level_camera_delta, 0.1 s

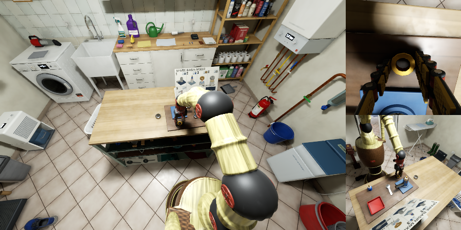R 59 850 526, 0 100 0, -97 0 -24, 44. Camera 1736, 0 81 58, 100 0 0

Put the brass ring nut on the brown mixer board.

R500500500500500500509
